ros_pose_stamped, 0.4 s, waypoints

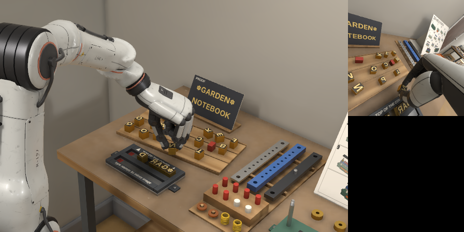R 588 58 75, 4 -2 -100, 57 -82 4, 5, tips 22 47 176, 23 82 178, 9 64 89, -14 61 80, -31 60 72. Base. Camera -347 -662 870, 68 52 -52, 62 -78 3
pose: {position: {x: 0.5876, y: 0.0581, z: 0.0755}, orientation: {x: 0.955, y: 0.296, z: 0.015, w: 0.015}}
gripper: {position: 0.0051}
thumb: {thumb_x: 0.0218, thumb_y: 0.0467, thumb_z: 0.1762}
index: {index_x: 0.0226, index_y: 0.0825, index_z: 0.1778}
middle: {middle_x: 0.0095, middle_y: 0.0638, middle_z: 0.0891}
ring: {ring_x: -0.0141, ring_y: 0.0613, ring_z: 0.0796}
little: {little_x: -0.0311, little_y: 0.0596, little_z: 0.0722}
base: {forward: 0.0000, left: 0.0000, turn_left: 0.000}

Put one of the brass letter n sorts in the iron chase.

pose: {position: {x: 0.4980, y: 0.0333, z: 0.0665}, orientation: {x: 1.000, y: -0.009, z: -0.003, w: 0.019}}
gripper: {position: 0.0000}
thumb: {thumb_x: 0.0224, thumb_y: 0.0595, thumb_z: 0.1725}
index: {index_x: 0.0243, index_y: 0.0712, index_z: 0.1737}
middle: {middle_x: 0.0094, middle_y: 0.0637, middle_z: 0.0889}
ring: {ring_x: -0.0143, ring_y: 0.0617, ring_z: 0.0793}
little: {little_x: -0.0303, little_y: 0.0589, little_z: 0.0731}
base: {forward: 0.0002, left: -0.0004, turn_left: 0.000}
